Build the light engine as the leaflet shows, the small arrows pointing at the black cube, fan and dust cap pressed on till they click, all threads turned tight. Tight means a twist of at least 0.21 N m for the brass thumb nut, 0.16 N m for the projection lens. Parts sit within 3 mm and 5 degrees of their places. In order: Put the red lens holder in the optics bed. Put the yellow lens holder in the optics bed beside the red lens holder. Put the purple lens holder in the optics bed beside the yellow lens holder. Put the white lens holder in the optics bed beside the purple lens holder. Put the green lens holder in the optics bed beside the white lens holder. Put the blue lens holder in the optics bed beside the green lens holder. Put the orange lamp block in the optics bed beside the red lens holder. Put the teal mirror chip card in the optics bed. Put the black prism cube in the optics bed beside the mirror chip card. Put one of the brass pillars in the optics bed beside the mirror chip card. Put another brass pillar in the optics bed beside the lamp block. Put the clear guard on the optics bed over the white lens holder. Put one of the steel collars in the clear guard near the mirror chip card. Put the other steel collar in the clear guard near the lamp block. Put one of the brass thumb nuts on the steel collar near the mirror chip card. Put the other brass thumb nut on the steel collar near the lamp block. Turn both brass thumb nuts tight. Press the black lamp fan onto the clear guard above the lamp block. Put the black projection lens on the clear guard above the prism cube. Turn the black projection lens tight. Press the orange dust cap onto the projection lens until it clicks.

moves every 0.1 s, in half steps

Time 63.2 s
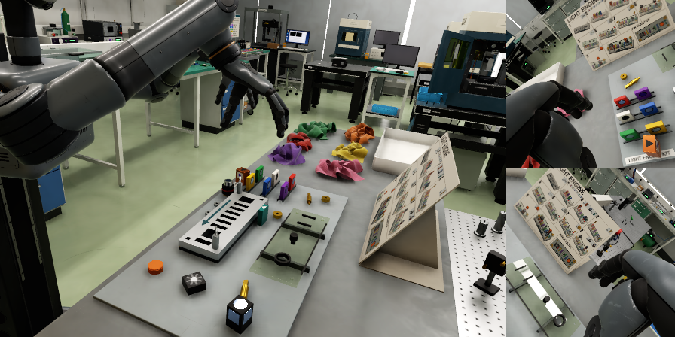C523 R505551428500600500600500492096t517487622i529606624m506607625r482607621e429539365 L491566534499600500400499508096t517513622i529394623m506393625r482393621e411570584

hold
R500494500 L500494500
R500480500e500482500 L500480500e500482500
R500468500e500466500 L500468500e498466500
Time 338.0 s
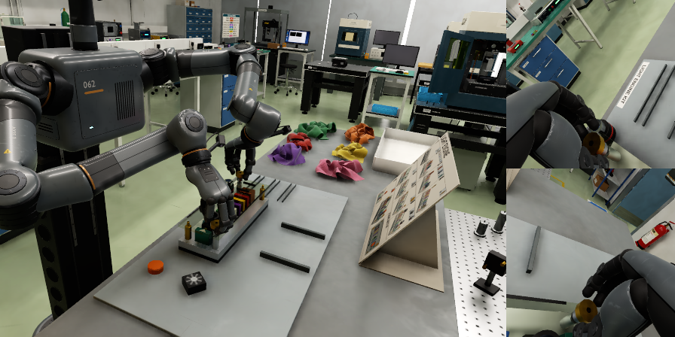C523 R489607419501600500563500422032t517522624i526572625m506570624r487541559e402580384 L499608489499600501563501422033t517479624i526429625m506430624r487458559e495533548

R499500498500418500500r500499506 L500498500500418500500r500501506
R497500499501404502500r500500504 L498500501500402500500r500501505
R498498501503398501500 L498500501500398500500r500501504
R499498503502396499500r500500502e444450468 L499498503500396500500
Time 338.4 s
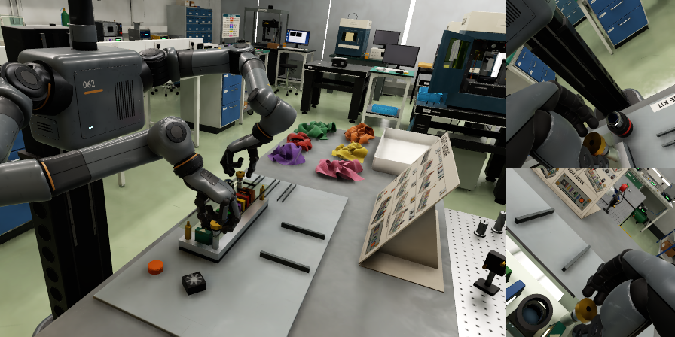C523 R489607419499600500599501487035t517521624i526573625m506572624r487540566e388573376 L499608489500600501599501488035t517479624i526427625m506428624r487460566e493534558

R500498500502396499500 L499500503498396501500r500500501e474486573
R501498497502396499500 L501500502498396501500r500500501
R502496499504396498500 L500500500500396500500
R502498499504396498500 L498500501500396500500e451472578
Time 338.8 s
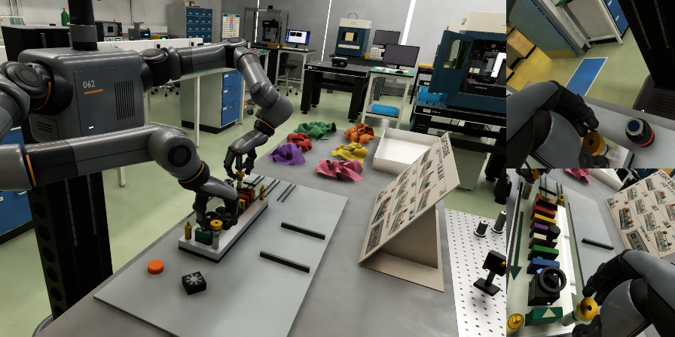C523 R489607418500600499581500559035t517521624i526573625m506572624r487540567e386563372 L498608489499600502579500561035t517479624i526427625m506428624r487460567e486531573

R503496501502396499500 L498500501497396499500
R501496502503400501500t500505500i500495500m500496500 L498500501497400499500t500495500i500504500m500504500
R499498503503412501500t500506500 L498500501499412498500t500494500i500505500m500505500
R501498502503422501500i500495500m500496500 L498500501499422498500
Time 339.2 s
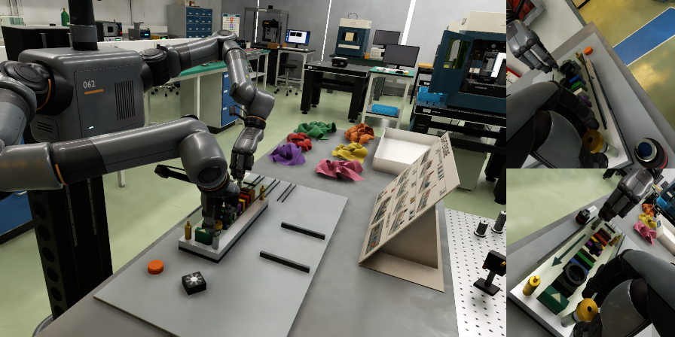C523 R489607419501600500524500597027t517525624i525569625m506569624r487540567e398564375 L499608490499600502521499598027t517475624i526431625m506431625r487460567e476526587

R501500502501428502500t500505500i500495500m500496500 L497498499497430499500t500495500i500505500m500505500
R501500502501436502500t500504500i500499500m500496500 L496498497497438499500t500496500i500501500m500500501
R501498502500454500500t500504500m500496500 L496500497497454499500t500496500i500499500m500499500
R501498502498478501500t500504499i500497499m500499500 Lt500499500i500501500m500501500
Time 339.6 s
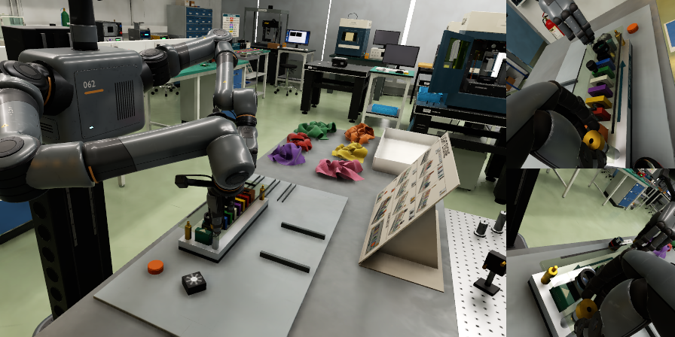C523 R490607419501600501486500599022t517528624i525567625m506566625r487540567e409564381 L498608489499600501483499599024t517472624i525432625m506432625r487460567e471526592

Rt501514496i499492498m500495498r500500498 L497500499499496498500t501489497i499506499m500506498r500500499
R500500500500500500500t502523492i499487497m500491496r500500497 Lt502480493i499512497m500511496r500500497
Rt502526490i499487496m500489495 Lt503474490i499513496m500513495
R500500500500512500500i499486496r500500497 L497500499500512500500r500500497
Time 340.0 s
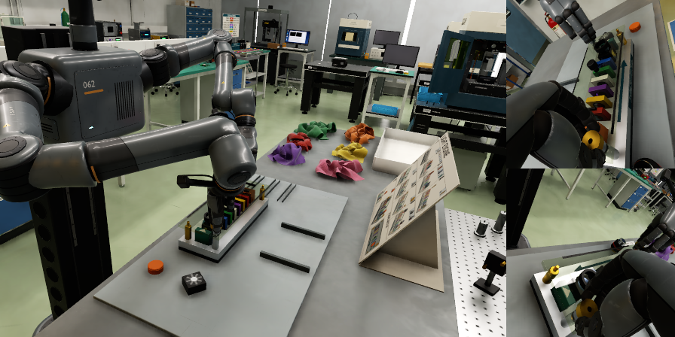C523 R490607419500600500484500599018t517530623i525565624m506565624r487540564e410564381 L498608489499600500482500598019t516470623i525435624m506435624r487460564e470526593

R500500500500534500500t502525491m500489496r500500497 L499500498500536500500t504474490i499512496r500500497
R500500500500556500500 L500500500502556499500t504475491r500500497
R500500500500568500500i499487496r500500497 L500500500502568499500r500500497
R500500500500574500500 L497500499501574502500i499513496r500500497
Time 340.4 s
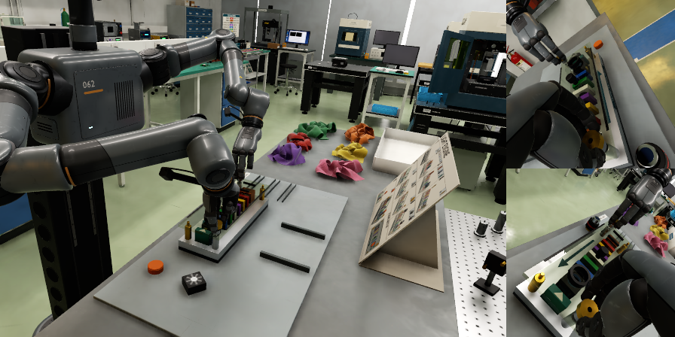C523 R489607419500600500520500598018t516530623i525564624m506565624r487540561e401565377 L498608489500600501517499598019t516470623i525435624m506436624r487460561e474525588

R500500500499582498500 L497500499499584503500
R501500497499594498500r500501497e430484477 L497500499501594502500r500499497
R501500497499600498500 L497500499501600502500
R501500497502600499500 L497500499501602502500
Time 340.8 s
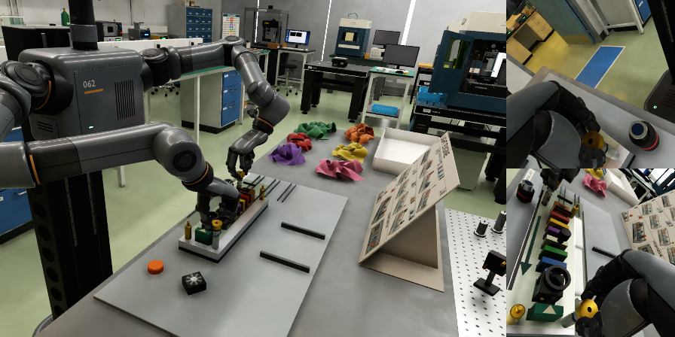C523 R489607419500600500582500557018t516530623i525564624m506564624r487541558e387562372 L499608489499600500581501559019t516470623i525435624m506436624r487459557e484530577

R499500498502600499500 L496500500501602502500r500499499
R499500498499602498500r500501499 L496500500502602499500e536516424
R499500498497604499500 L496500502502604499500
R501500497500606500500 L496500502502606499500e523504426
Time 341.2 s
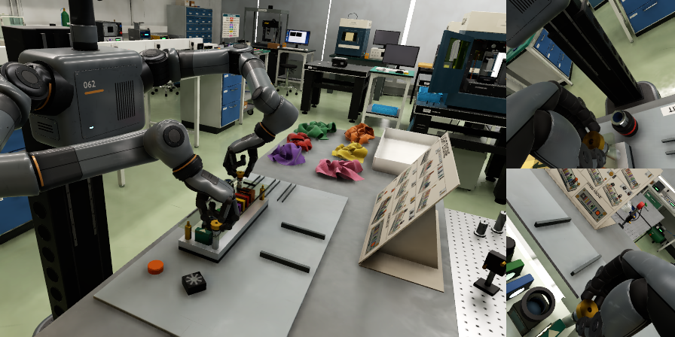C523 R489607419500600501599500486018t516529623i525564624m506564624r487542557e386568373 L499608489499600499599501487019t516471623i525436624m506437624r487458557e492534562

R501500497500606500500 L496500502502604499500e517496431
R499500498497604499500t504524492i499488497m500490496r500501500 L497500504504604498500t503475491i499511497m500509496r500499500
R499500498496592502500t502512497i500494499m500495498 L497500504504592498500t501488497i500505499m500504499
R499500498498574501500t500499500i500501500m500500501r500499500 L499498503502572499500t499500500i500499500m500499500r500501500e504498471
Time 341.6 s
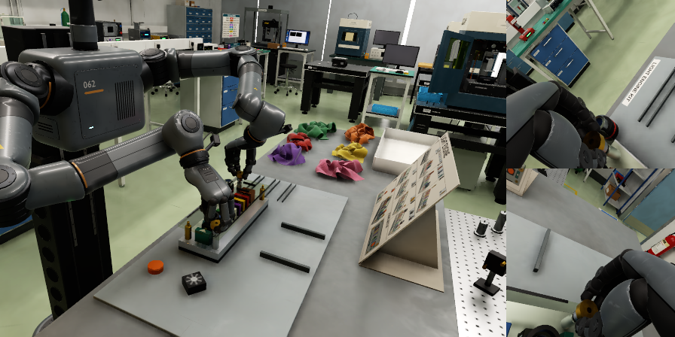C523 R489607419501600501566500424019t516528624i525564625m506564624r486543556e400577381 L499608489498600500567501425019t517472624i525435624m506437624r486457557e495535550

R499500498498546501500m500501500r500499500 L499498503502546499500t500501500r500501500
R497502499499520503500t500499500i500502500m500502500 L501500502501520497500t500501500i500498500m500498500
Rt500499500i500502500m500502500 Lt500501500i500498500m500497500
Rt500498500i500503500m500504500 Lt500502500i500496500m500496500
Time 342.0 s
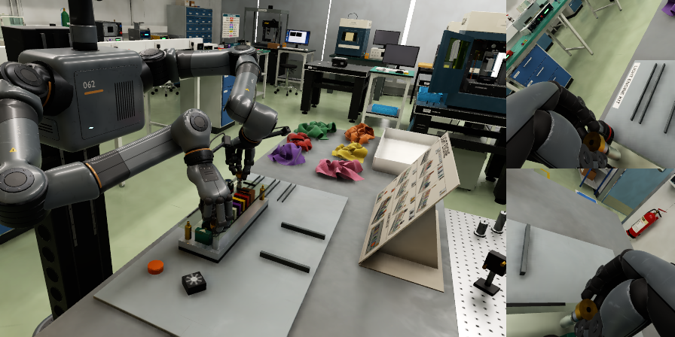C523 R489607419501600501554500416024t516526624i525567625m506566624r487542556e405579385 L499608489499600500555501417025t517475624i525433624m506434624r487458557e495534548

R500500500500484500500t500493500i501507500m500506500r500499504 L501500502502486499500t500506499i501494500m500493500r500501504
R500498500500462500500t501494500r500499505 L501498502502462499500r500502506
R499498498500436500500t501496500i500504500r500500507 L498498501500436500500t500503499r500502506
R499500498500412500500r500499506e429462457 L498500501500412500500t500501500r500500506e494496537
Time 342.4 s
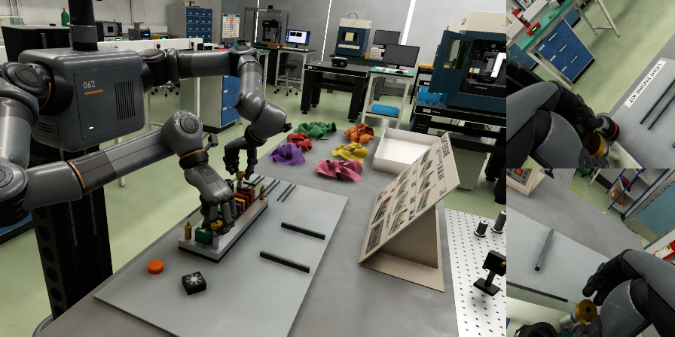C523 R489607419500600500579500439036t517520624i526573625m506572624r487541562e399577381 L499608489499600500580501440035t516480623i526428624m506428624r487460563e494535550

R498500501502400499500t500501500m500501500r500499505 L498500501500400500500r500500504
R498498501502396499500i500499500 L501498502500396500500e484488562
R500498500502394499500 L499500503500396500500t500499500r500500502
R500498500502396499500 L499500503500396500500r500500501
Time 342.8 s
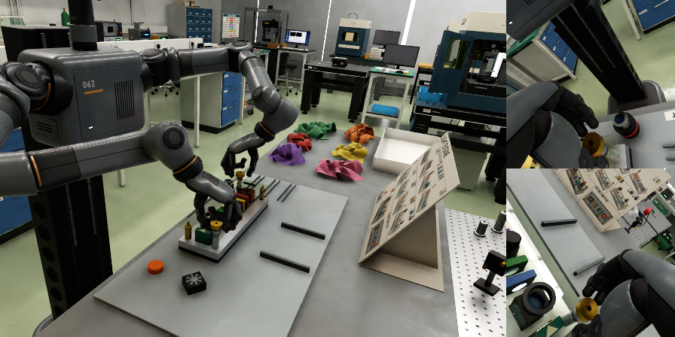C523 R489607419500600500600500502035t517521624i526573625m506573624r487540566e385567373 L499608489499600501600501504035t516480623i526428624m506428624r487460566e491533562

R502498499502398499500 L498500501498398501500e465482578
R502496499502400499500 L500498500497400499500
R502496499503400501500 L500498500499400498500
R501498502503398501500 L498500501500398500500
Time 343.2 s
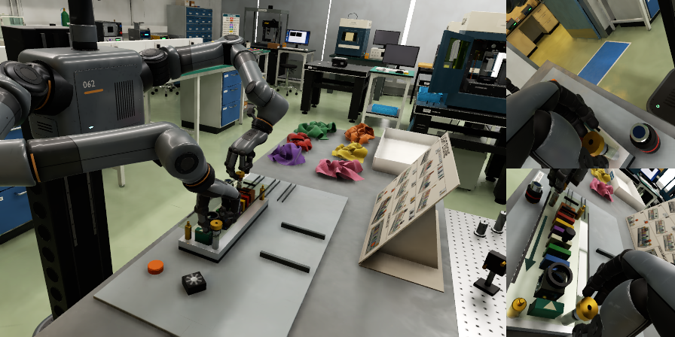C523 R489607418500600499565501576035t517521624i526572625m506573624r487540566e388561372 L498608489499600502563499577035t516479623i526428624m506428624r487460567e483529578

R502498504504402500500t500506500i499494500m500495500 L498500501497402499500t500496500i500504500m500504500e447474560
R502498504503412501500 L498500501497414499500
R501496502501422502500i499494500m500495500 L497498499499424498500t500496500i500504500m500504500
R500498500501430502500t500505500i499494500m500495500 L497498499499432498500t500497500i500504500m500504500
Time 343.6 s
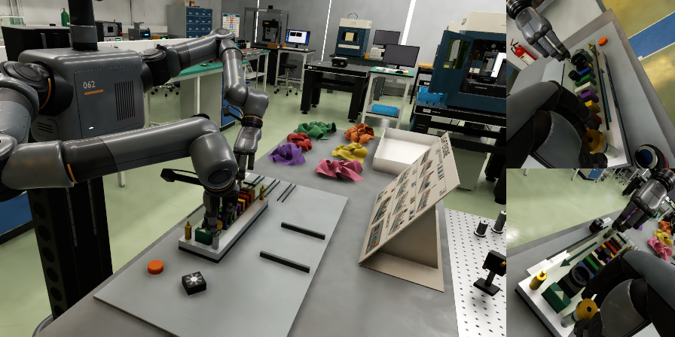C523 R489607419501600500508500600024t517527624i525567625m506567624r487540566e402563377 L498608490499600502506498600027t517475623i525432624m506432624r487460567e474525589

R501500502501438502500t500504500i500499500m500495500 L496498497497440499500t500497500i500504500m500504500
R501500502500458500500t500499500m500495500 L496500497497460499500t500497500i500504500m500504500
R501500502500482500500t500507498i500494498m500498499 L497500499499482498500t500497500i500499500m500499500
Rt501517495i499488497m500495498r500500498 Lt500497500
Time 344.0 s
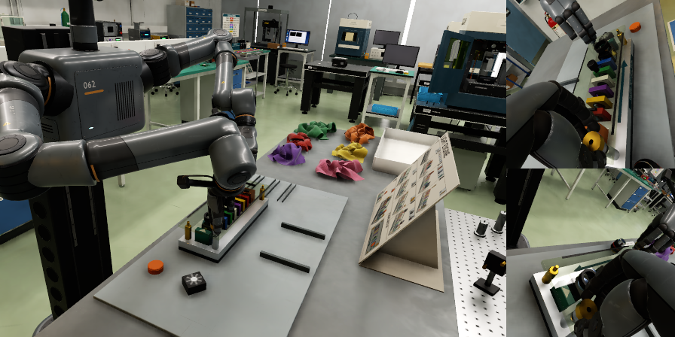C523 R490607419501600500483500599020t517528624i525566625m506564624r487540566e410563381 L498608489499600501481499598023t517473623i525434625m506433625r487460567e470526592

Rt502520494i499488497m500495497r500500497 Lt501495499i500503499m500504499
Ri499488497m500494497 Lt502486496i499509498m500509497r500500497
R500498500t503519494r500500497 Lt503477492i499513496m500513495
Rm500494498r500500497 Lm500512495r500500497
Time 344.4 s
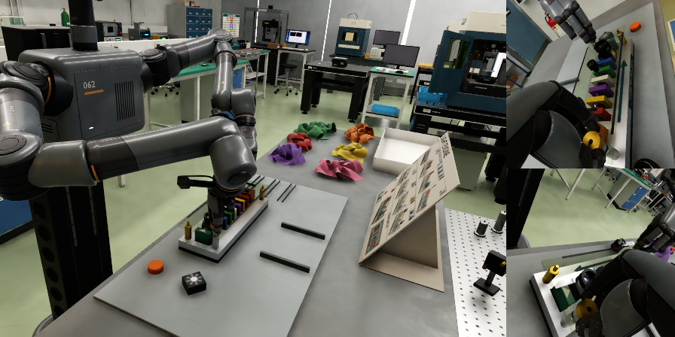C523 R490607419501600500483500599018t516529623i525565625m506563624r487540563e410563381 L498608489499600501481499598019t517470623i525436624m506434624r487460564e470526592

R498496501 Lt501484495i499508498m500509497r500500497
Rr500500497 Lr500500497
Ri499487496 Lr500500497
Rt504522493i499486496m500492497r500501497 Lr500500497
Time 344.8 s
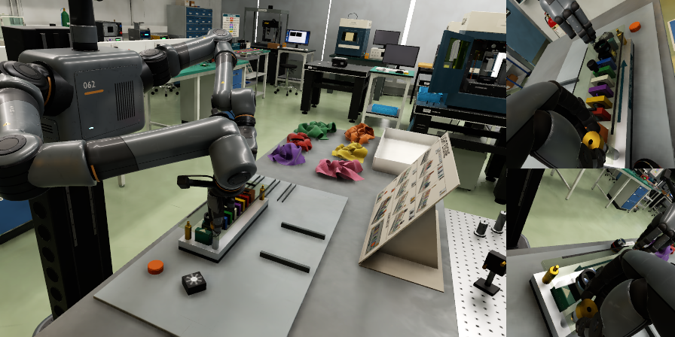C523 R490607419501600500483500599018t516529623i525565625m506563624r487540559e410563381 L498608489499600501481499598019t517470623i525436624m506435624r487460561e470526592

Rt504524491i499485495m500491496
R500496500500508500500t504526491i499484495 L500500500500508500500r500499497
R500496500500528500500t504525491r500501499 L500502500500528500500
R498498501500550500500t504518495i499488497m500495498r500501499 L501502502500548500500t502482494m500510496
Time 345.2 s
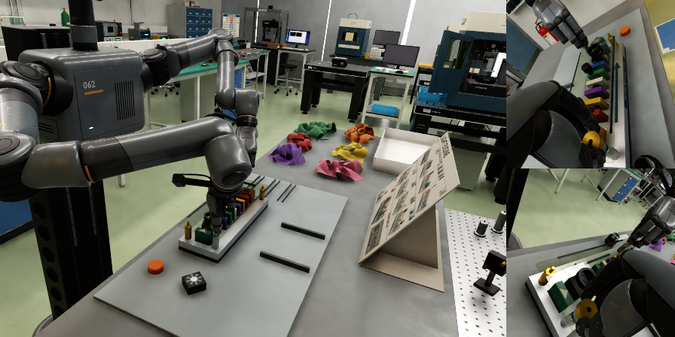C523 R490607419500600500492500600018t516529623i525565625m506563624r487541558e408563380 L498608489499600501490499600018t517470623i525436624m506435624r487459558e471525591

R500498500500564500500t504519494i499488496m500494498r500501499e444492472 L501502502500562500500t502480493i499510497m500511496r500499499
R500498500500568500500t504522493i499487496m500493497r500501499 L500502500501570502500t502478492i499512496m500512495
R500498500499576498500t504525491i499485495m500491496 L498502501501578502500t501477492r500498499
R500498500499590498500t505526491i499484495 L498500501501592502500m500512495
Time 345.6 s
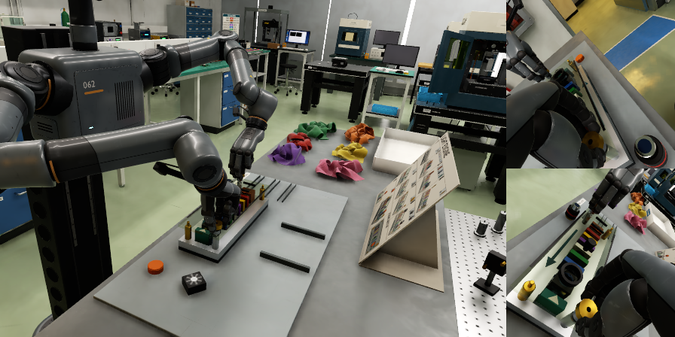C523 R490607419500600500542500591018t516529623i525565625m506563624r486543556e396562374 L498608489500600501539500592018t517470623i525436624m506435624r487458557e477526585

R497498499500600500500 L498500501501600502500i499511497
R498498501500600500500e449510492 L500500500501602502500
R498498501500600500500e465534502 L499500498500602500500
R498498501499602498500 L497500499500602500500
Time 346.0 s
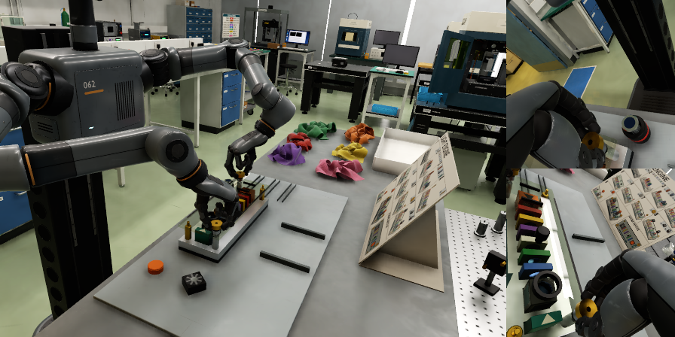C523 R489607419500600501595500530018t517530623i525565625m506563624r486543556e385564372 L499608490500600500595500532018t516470623i525437624m506435624r486457556e488531571

R498498501499604498500 L497500499501604502500
R501498502499606498500 L497500499501606502500e527512424
R501498502500606500500 L497500499502606499500e520500428
R500498500498606501500e575534534 L497500499502604499500
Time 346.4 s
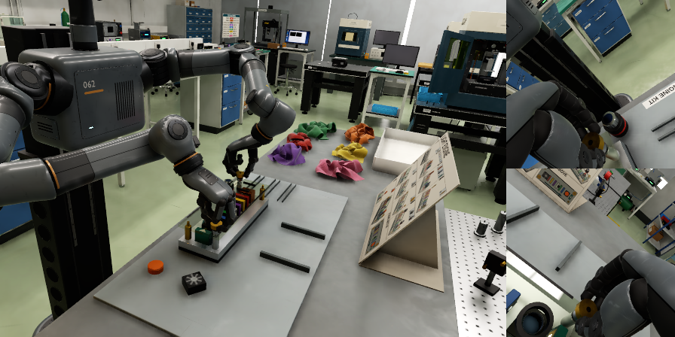C523 R489607419501600502589500455018t517529624i525565625m506562624r486543556e390573376 L499608489499600500590501457018t516471623i525437624m506435624r486457556e493534556

R500498500496600502500t503517495i499489497m500495498 L497500499502598499500t502485495i500506498m500508497
R500498500496582502500t501504499i500497499m500499499 L496500500500582500500t500496499i500502499m500502499e505500466
R500498500498558501500t500499500i500501500m500501500 L496500500500560500500t500501500i500499500m500499500
R498498501498530501500t500499500i500502500m500502500 L497500499502530499500t499501500i500498500m500498500
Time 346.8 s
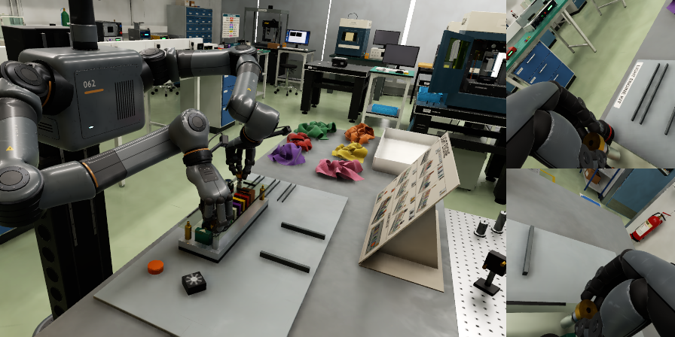C523 R489607419502600501554500416021t516527624i525566625m506564624r486543556e403578384 L499608489498600500556501417021t517473623i525436624m506435624r486457556e495534548

Rt501499500i500502500m500502500 L498500501502510499500t499501500i500498500m500497500
Rt501499500i500503500m500502500 Lt499501500i500498500m500497500
R500500500499494503500t501494499i501507499m500506500r500499502 L498500501500492500500t499506500i501494500m500494500r500501502
R500500500499472503500t500493499m500507500r500498506e481484480 L498500501500472500500i501493500r500501505
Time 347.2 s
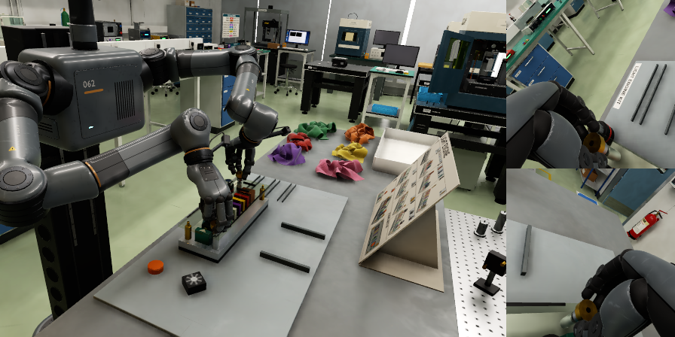C523 R489607419501600501554500416026t517525624i526569625m506567624r486542557e404579384 L499608489499600501556501417027t516475624i525433624m506431624r486457556e495534548

R499500498500446500500t500495500i500504500r500498508 L500500500499446498500t500506500r500501505
R499500498500420500500t500499500i500501500r500498506 L498500501499420498500t501502500r500501505e495492530
R499500498500402500500r500500505 L498498501500404500500t501500500r500501505
R497500499500394500500m500501501r500500503 L498498501500398500500r500501504
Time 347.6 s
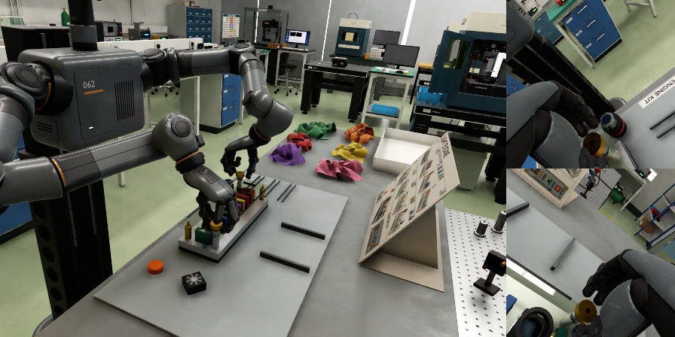C523 R489607419500600500594500466035t517521623i526573625m506572624r487540565e393572377 L499608489499600500594501467036t517480623i526428624m506428624r487459564e494533554

R498500501503394501500 L501500502500396500500r500501504e483494564
R500498500503396501500 L501500502498398501500
R502498499502398499500 L499500503498400501500e469482573
R501500497502400499500e506454490 L499498503498402501500
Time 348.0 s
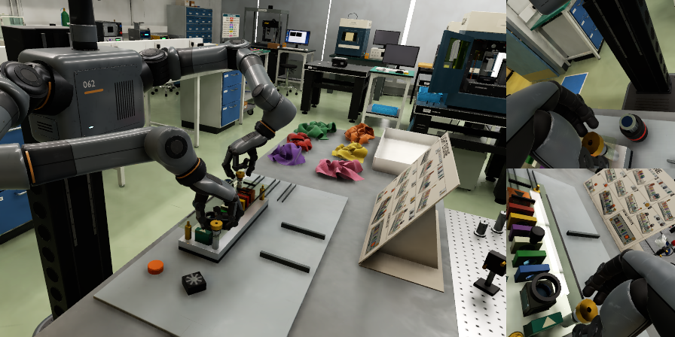C523 R489607419500600499591500540035t517521623i526573625m506573625r487540566e385563372 L498608489499600501591500540035t517479623i526428624m506428624r487460567e489531568

R501498497502402499500 L498498501500404500500
R502496499503400501500 L498500501500402500500
R501498502503398501500t500502500i500498500m500497500 L500500500499400498500t500498500m500501500
R501498502503404501500t500504500i500495500m500494500 L500500500499408498500t500495500i500503500m500504500e452478553
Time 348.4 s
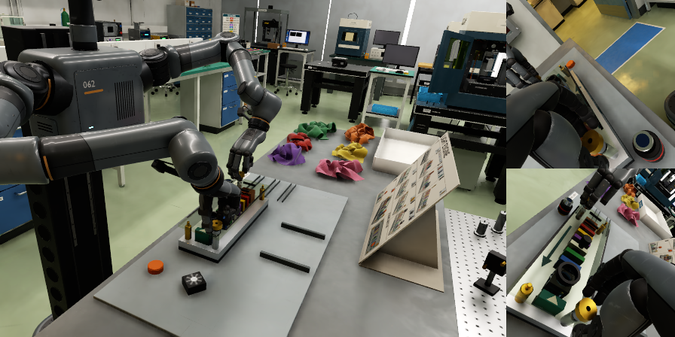C523 R489607419501600499541500591033t517522623i526572625m506572625r487540566e394560373 L499608490499600502541499591034t517479623i526428624m506428624r487460567e479527583

R499498503503414501500 L497498499497418499500
R499498503501424502500t500504500i500495500m500494500 L497498499497426499500t500496500i500503500m500504500
R501500502501432502500t500503500i500495500m500494500 L496498497497434499500t500496500i500503500m500504500
R501500502501442502500t500503500i500495500m500494500 L496498497499446498500i500503500m500504500
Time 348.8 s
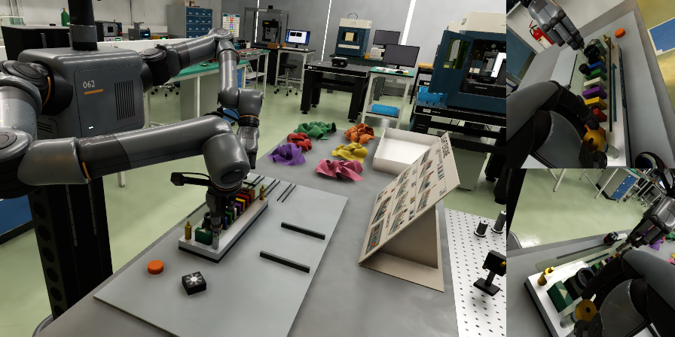C523 R490606419501600500488500599023t517526623i525567625m506564625r487540566e407561379 L498608489498600501490499599025t517473623i525432624m506433624r487460567e472525591

R500500500501466502500t500503501i500499500m500494500 L495500498499470498500t500497500i500503500m500504500
Rt500499500i500498499m500499499 L497500499t500497500i500499500m500499500
Rt501510497i499493498m500495497r500500499 Lt500496500
Rt502518494i499489497m500491495r500500497 Lt501495499i500502500m500504499r500500499
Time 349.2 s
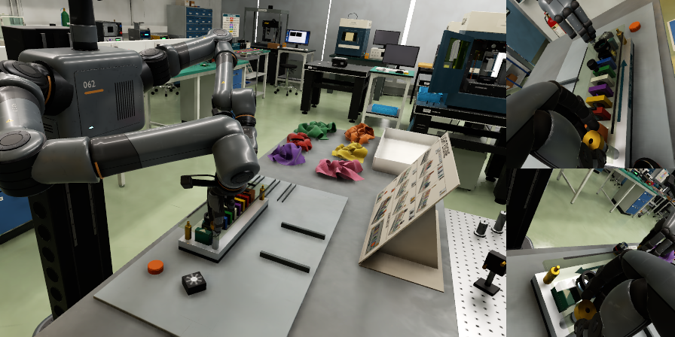C523 R490606419500600501479499598020t517528623i525566625m506562624r487540566e411561381 L498608489499600501481499598023t517471624i526431624m506433625r487460567e470526592

Rt502524492i499486496m500488495 Lt501486496i499508499m500509497r500500497
Rt502523492m500488495r500500497 Lt503477491i499512497m500513495
Rt501515496i499490498m500492497r500500497 L496500497t503476491i499511497m500512495r500500497
L496498497t502479493m500511496r500500497
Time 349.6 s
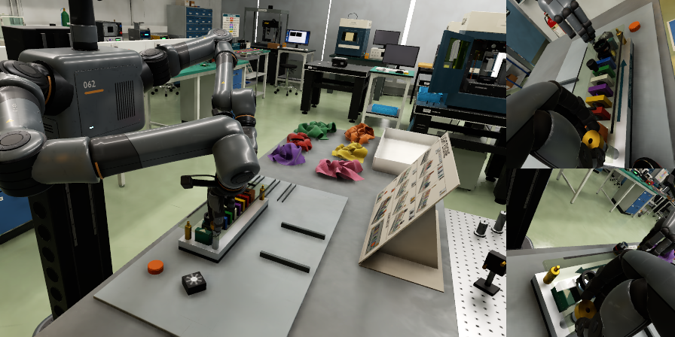C523 R490606419500600501479499598018t517529623i525565625m506562624r487540562e411561381 L498608489499600501481499598018t516469623i525434624m506435624r487460563e470526592

Rr500500497 Lt502482494i499508498m500510497r500500497
Rr500500497 Lt503480493i499510497m500511496r500500497
Lt503477492i499511497m500512496r500500497
Ri499491497r500501498 Lt504475491m500513495
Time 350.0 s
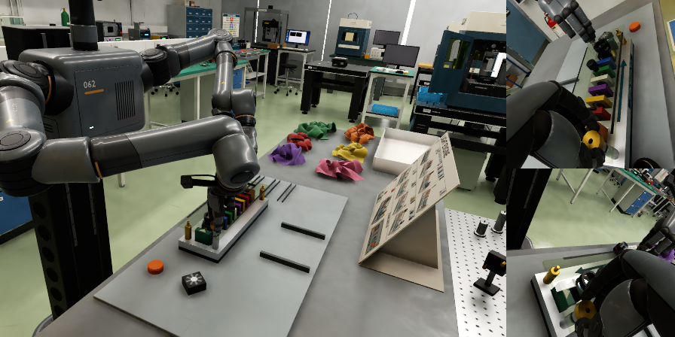C523 R490606419500600501479499598018t517528623i525565625m506562624r487540559e411561381 L498608489499600501481499598018t516469623i525434624m506435624r487460560e470526592

R497500499499514498500 L496500497500514500500r500499497
R499500498499538498500e465494479 L496500497500538500500
R499500498500556500500r500501499 L497500499500556500500
R499502498500566500500t502519494i499490496m500491496 L497500499500568500500r500499499
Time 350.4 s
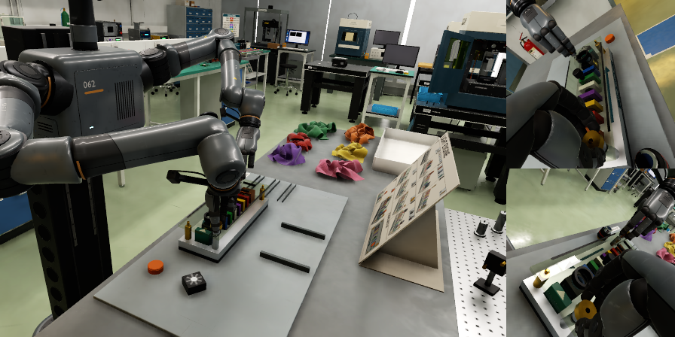C523 R490606419500600500509500600018t516528623i525565625m506562624r487542558e405561378 L498608489500600500511500599018t517469623i525434624m506436624r487459557e473525590

R499502498500572500500t503522493i499488496m500490496r500501499 L496500497501574502500
R499500498500584500500t503523492i499487496m500489495r500501499 L496500497501582502500
R498500496499596498500 L496500497501594502500
R496502497499600498500 L495500498501602502500e551520432
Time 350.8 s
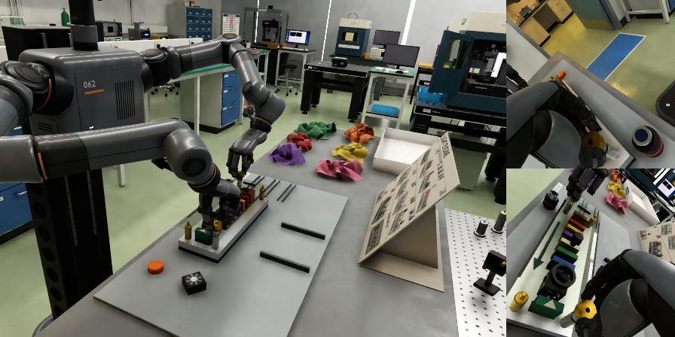C523 R490607419500600499568500573018t517529623i525565625m506561624r486543557e391559372 L499608489499600500569500573018t517470623i525435624m506436624r487458557e481528581

R497502499502596499500e451502491 L495500498501600502500
R497500499502596499500 L495500498500598500500
R497500499499598498500 L495500498502598499500
R498502501499600498500 L496500500502602499500e530514425
